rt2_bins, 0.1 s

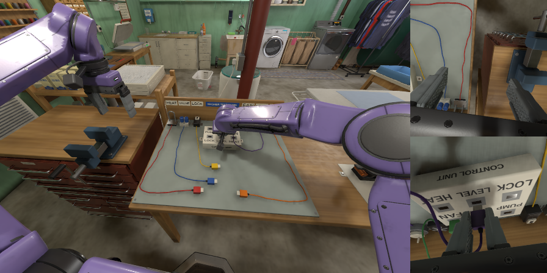R 633 13 80, 57 5 -82, -10 100 0, 23. L 462 362 276, 0 0 -100, 0 100 0, 94. Base. Camera 131 14 525, 72 12 -69, 17 -99 0

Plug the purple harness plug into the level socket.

0 128 127 126 128 128 128 255 128 128 128 128 128 128 0 128 128 128
